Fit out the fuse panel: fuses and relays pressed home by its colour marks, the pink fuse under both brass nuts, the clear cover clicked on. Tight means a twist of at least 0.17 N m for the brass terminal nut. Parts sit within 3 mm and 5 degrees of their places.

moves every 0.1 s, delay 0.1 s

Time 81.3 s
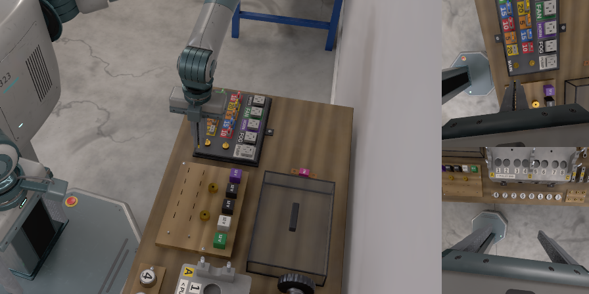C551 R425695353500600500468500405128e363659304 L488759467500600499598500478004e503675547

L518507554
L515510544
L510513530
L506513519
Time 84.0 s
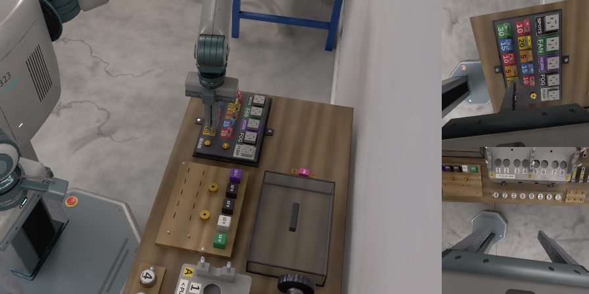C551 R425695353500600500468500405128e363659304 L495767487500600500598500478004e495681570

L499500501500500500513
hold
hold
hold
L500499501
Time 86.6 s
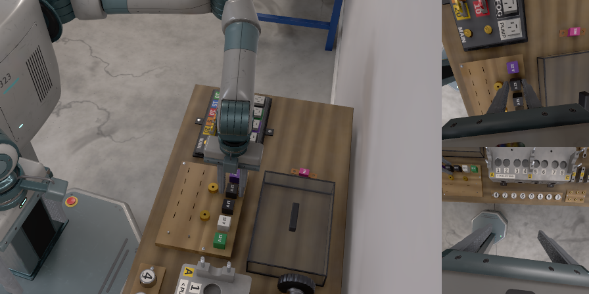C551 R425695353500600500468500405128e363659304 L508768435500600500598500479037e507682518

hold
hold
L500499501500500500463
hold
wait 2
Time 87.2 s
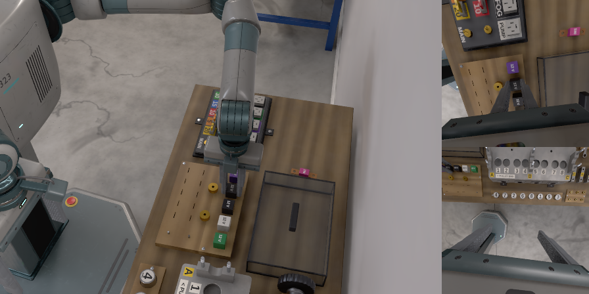C551 R425695353500600500468500405128e363659304 L508768435500600500598500479027e507682518

L499495501
L500487501
L501476506
L503466514
L507465529
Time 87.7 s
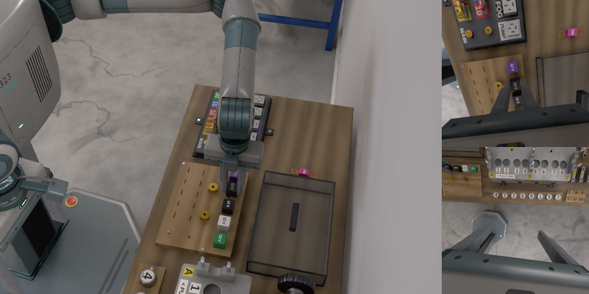C551 R425695353500600500468500405128e363659304 L508765435500600500598500479027e507680518

L512472547
L515483562
L518492570e492494567
L518496573
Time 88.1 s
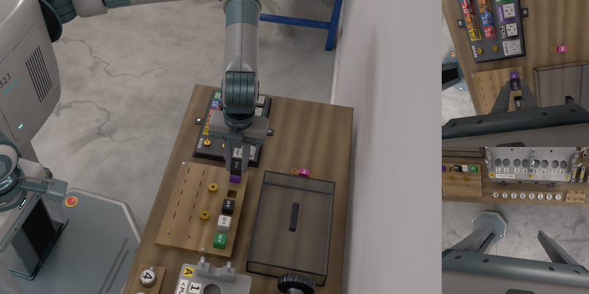C551 R425695353500600500468500405128e363659304 L511756447500600500598500479027e506675531

L518498574500500500500
L518500574
L518500575
L519500575
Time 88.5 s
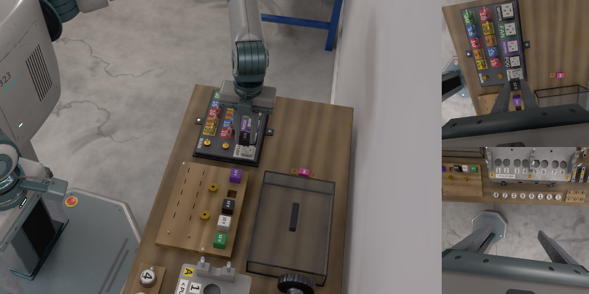C551 R425695353500600500468500405128e363659304 L517756469500600499598500478027e502675553

L519500575e475502557
L518500574
L517501572
L516504566
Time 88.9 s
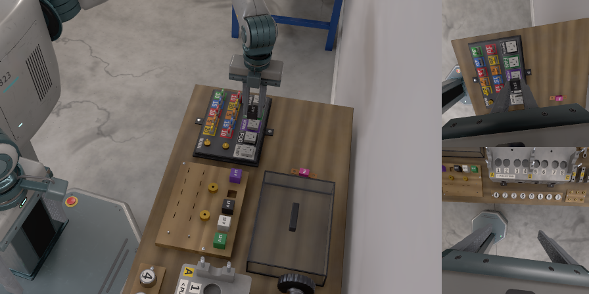C551 R425695353500600500468500405128e363658304 L524756493500600499598500478027e494676572

L514508557
L510513543
L506515527
L503514515
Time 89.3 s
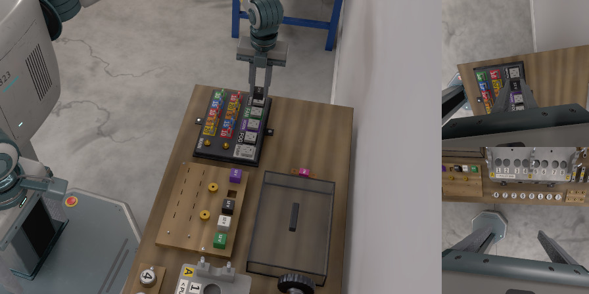C551 R425695353500600500468500405128e363658304 L528758511500600499598500478027e486678585

hold
hold
hold
hold
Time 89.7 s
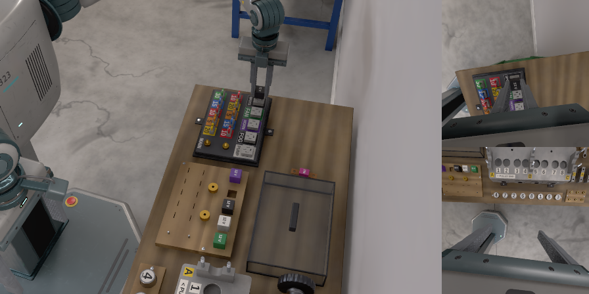C551 R425695353500600500468500405128e363658304 L529762515500600500598500478027e485680587

L498502500
L498504500
L498506500
L498508500
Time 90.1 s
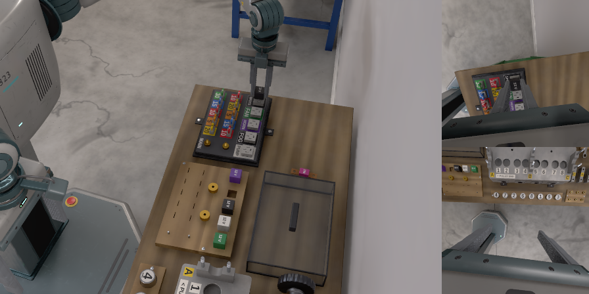C551 R425695353500600500468500405128e363658304 L529763515500600500598500478027e485680587

L498508500
L499509500
L499509500
hold
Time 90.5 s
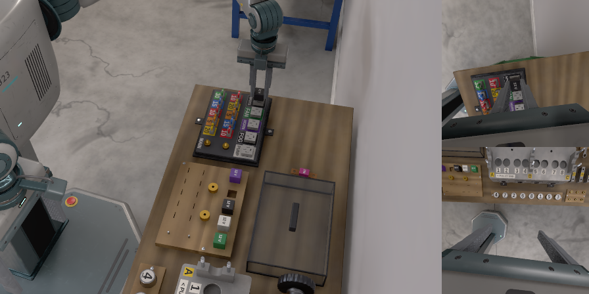C551 R424695353500600500468500405128e363658304 L529764515500600500598500478027e485681587

hold
hold
L498511501e502500497
L498516501e501503499
L498520501
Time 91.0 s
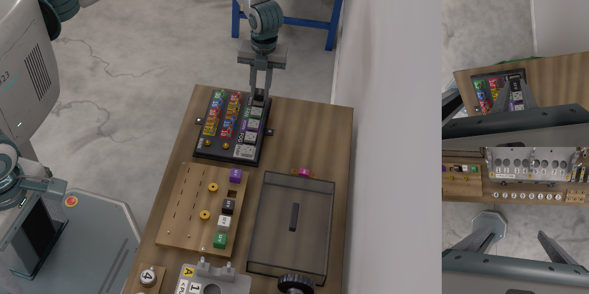C551 R424695353500600500468500405128e363658304 L529764515500600500598500479027e485681586

L498524501
L498524501
L499522501
L498514501
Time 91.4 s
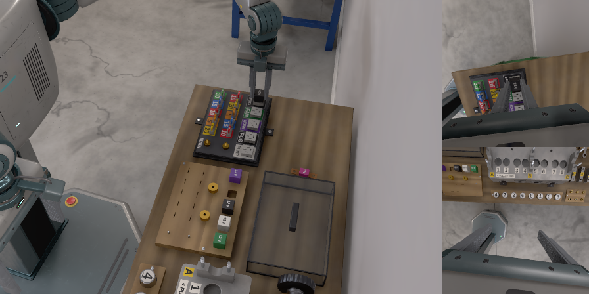C551 R424695353500600500468500405128e363658304 L529765515501600500598499479027e485681586

L498508501
L498502501
L498498501
L498497501
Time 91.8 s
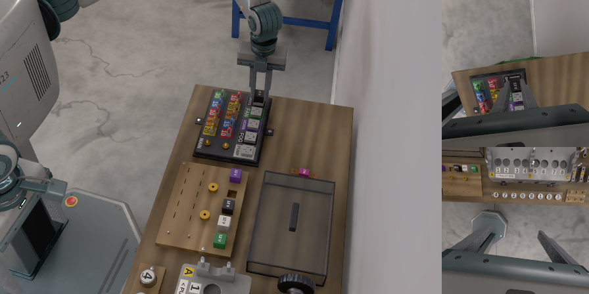C551 R425695353500600500468500405128e363659304 L529765515501600500598499479027e485681586

hold
L499496500
hold
hold
L499498500
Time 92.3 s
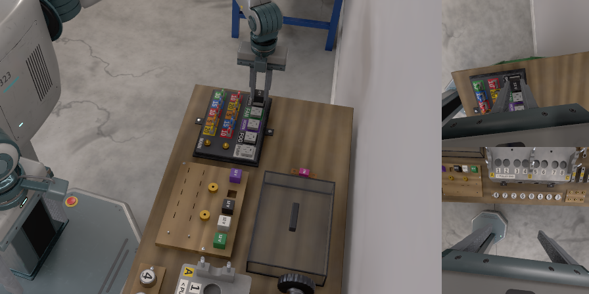C551 R425695353500600500468500405128e363658304 L529765515500600500598500479027e485681586

L499500500500500501510
hold
hold
L499501500500500500500
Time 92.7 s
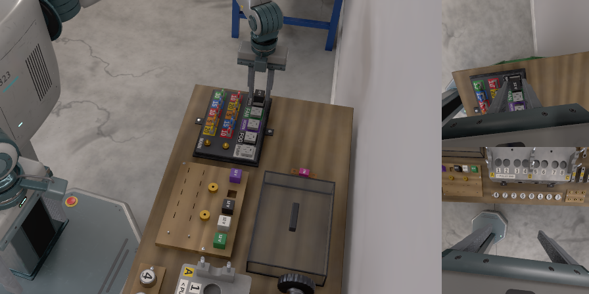C551 R425695353500600500468500405128e363658304 L529765515500600500598500479037e485681586

L499499500
L499493500
L498485499
L496477489
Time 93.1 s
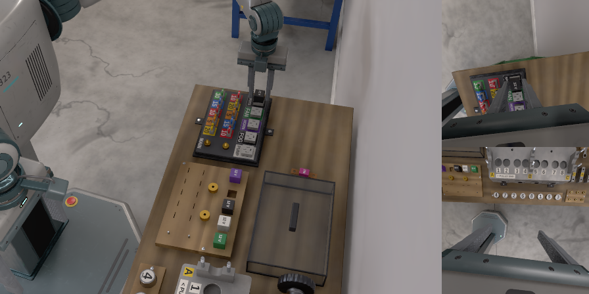C551 R425695353500600500468500405128e363658304 L529765515500600500598500479037e485681586

L492472476
L488476458e518488473
L485484445e524489462
L483492436e528491453
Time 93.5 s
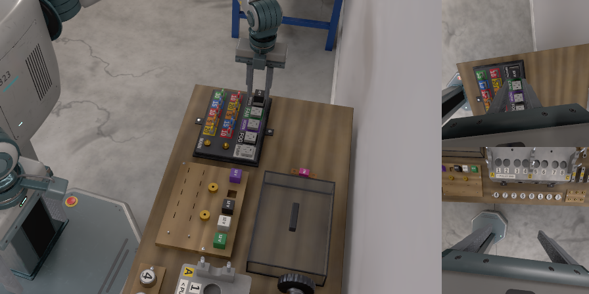C551 R425695353500600500468500405128e363658304 L527757507500600500598500479037e487678583

L482496432e528495449
L481498431e527495445
L481499431
L481499431
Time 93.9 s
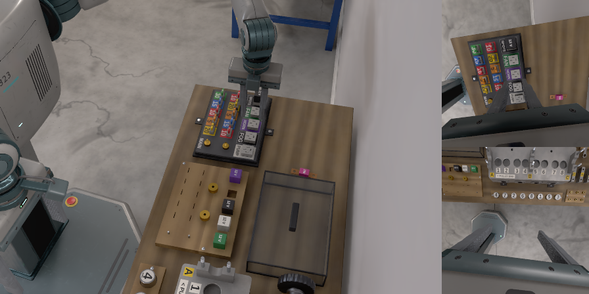C551 R425695353500600500468500405128e363658304 L522756485500600501598500479037e496675568

L481499431
L481499431
L481499431e515499435
L481499431e512500433
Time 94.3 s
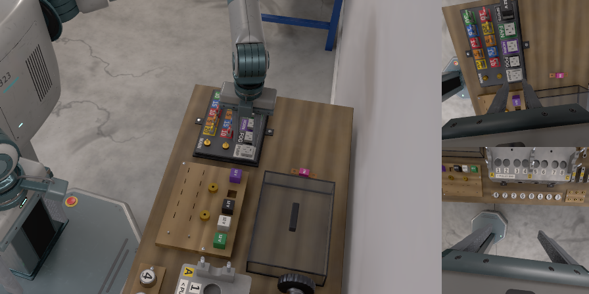C551 R425695353500600500468500405128e363658304 L516756463500600501598500479037e503675549

L482499431499500500500e509500433
L481499431e505500433
L481499431
L481499432
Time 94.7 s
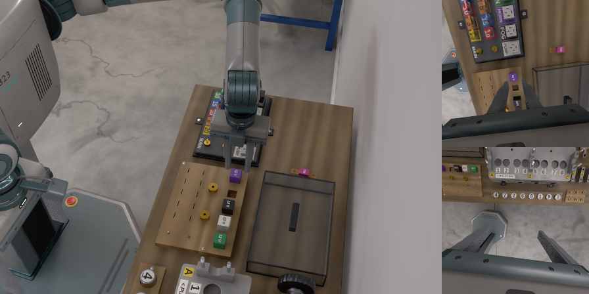C551 R425695353500600500468500405128e363658304 L511756441500600501598500479037e506674528

L482499431
L482499432
L481501432
L482506436
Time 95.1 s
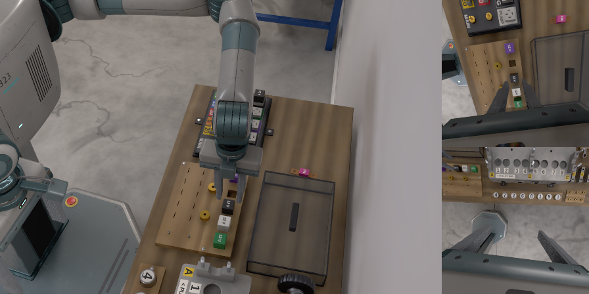C551 R425695353500600500468500405128e363659304 L505756419500600501598500479037e505675506

L483512441
L488522457
L493528474
L496529490
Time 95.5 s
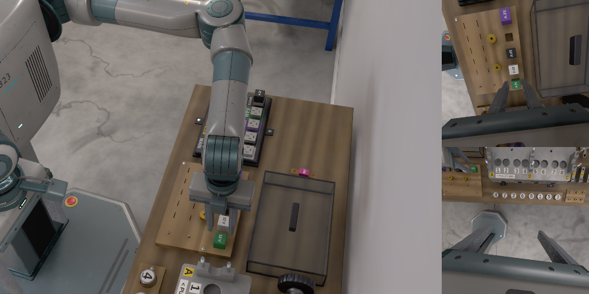C551 R425695353500600500468500405128e363658304 L501760401500600501598500479037e501679487

L498524497
L499515500
hold
hold
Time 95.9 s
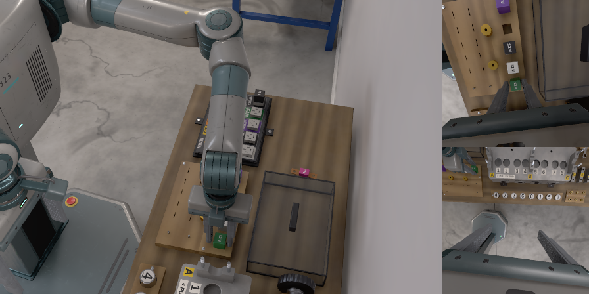C551 R425695353500600500468500405128e363658304 L500768400500600500598500479037e500684483

hold
hold
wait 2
L500499501500500500463
hold
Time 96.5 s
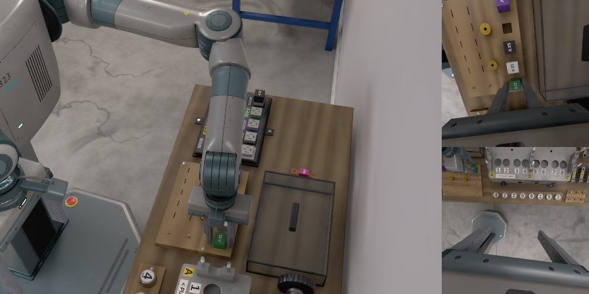C551 R425695353500600500468500405128e363658304 L500768399500600500598500479037e500684483

hold
hold
L499498502
L499492501
L500483502
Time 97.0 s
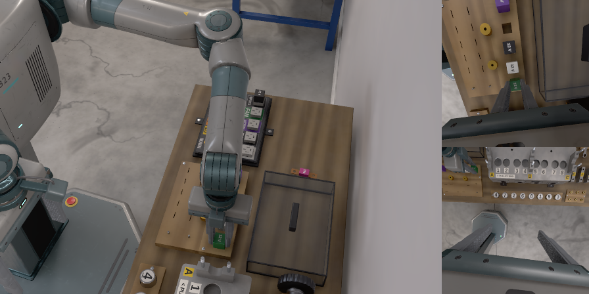C551 R425695353500600500468500405128e363658304 L500768399500600500598500479027e500684483

L501468503
L502458509
L506459526e507475525
L511468544e511476542
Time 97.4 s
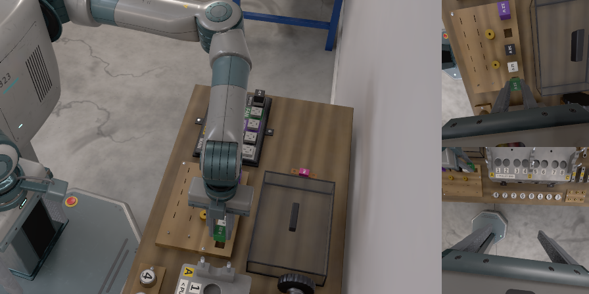C551 R425695353500600500468500405128e363658304 L501759401500600500598500479027e500680485

L514481560e514485556
L516490568e513490562
L516495571
L517497571
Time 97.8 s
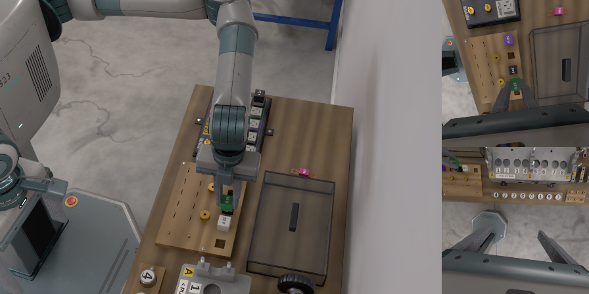C551 R425695353500600500468500405128e363658304 L505753418501600500598499479027e504674501

L516499571
L516500571
L517500572
L517499572
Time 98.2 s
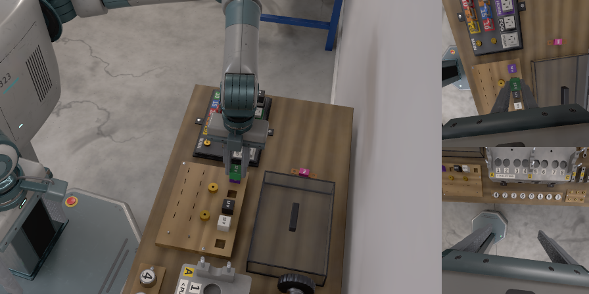C551 R425695353500600500468500405128e363659304 L511753440500600500598500478027e506673522

L517499572
L517499572e488500565
L517499572e485500563
L517499572e482500562
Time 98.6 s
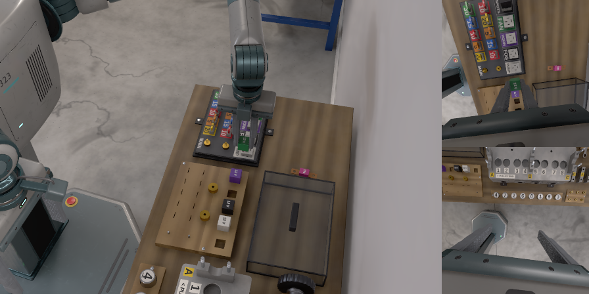C551 R425695353500600500468500405128e363659304 L516753463500600500598500478027e504674544

L517499571e480503559
L516500571e478504556
L516503569e477505552
L515506565
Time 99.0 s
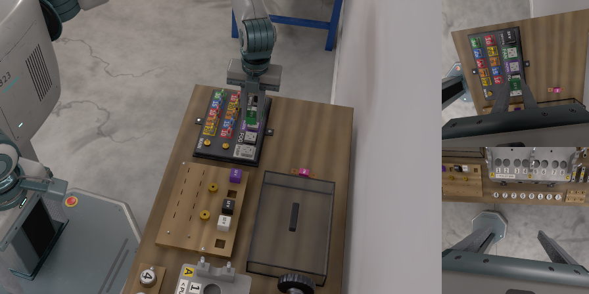C551 R425695353500600500468500405128e363659304 L522753485500600500598500478027e497674564

L512513553
L509520540
L505522524
L502520512
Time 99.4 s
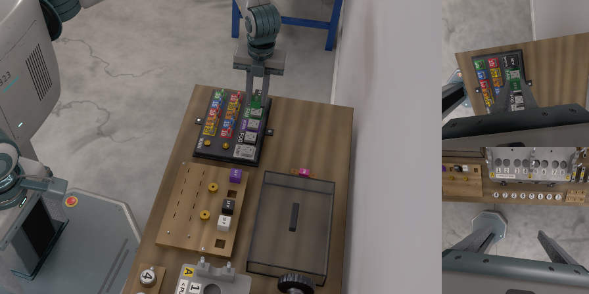C551 R425695353500600500468500405128e363659304 L526757501500600500598500479027e491677577

L500513505
hold
hold
L499500500
